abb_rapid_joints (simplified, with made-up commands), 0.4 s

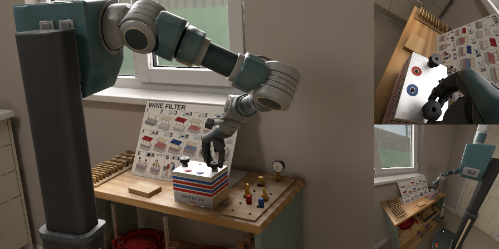R joints 27 60 -60 100 80 -37 -38, 434 -188 138, 0 0 -100, 48 88 0, 22, tips 10 24 124, 25 62 125, 6 60 124, -10 43 56, -22 42 51. Torso joints 876. Base. Camera -971 -699 701, 89 38 -27, 37 -93 -7
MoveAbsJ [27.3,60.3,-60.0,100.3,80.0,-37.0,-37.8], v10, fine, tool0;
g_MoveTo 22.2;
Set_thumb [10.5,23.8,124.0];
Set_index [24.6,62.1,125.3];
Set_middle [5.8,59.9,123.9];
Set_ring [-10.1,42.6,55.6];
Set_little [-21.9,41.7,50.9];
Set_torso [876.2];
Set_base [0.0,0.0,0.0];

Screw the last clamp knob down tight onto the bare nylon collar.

MoveAbsJ [27.6,60.2,-60.1,99.9,81.3,-37.5,-39.5], v10, fine, tool0;
g_MoveTo 6.6;
Set_thumb [25.4,59.6,110.6];
Set_index [20.8,45.3,118.9];
Set_middle [5.2,48.7,119.2];
Set_ring [-10.6,42.2,55.9];
Set_little [-21.3,40.8,51.5];
Set_base [-0.1,-0.1,0.0];
